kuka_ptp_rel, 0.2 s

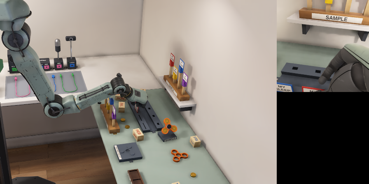R joints -4 15 100 21 -73 17, 671 164 861, 1 50 -87, 100 -2 0, 6, tips 19 38 149, 21 74 150, 8 52 89, -14 49 79. Torso joints 612. Base. Camera 388 -1562 1945, 14 85 -50, 99 -13 6

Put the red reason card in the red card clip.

PTP_REL {A1 -0.24, A2 -0.03, A3 -0.49, A4 -0.12, A5 0.54, A6 0.02}
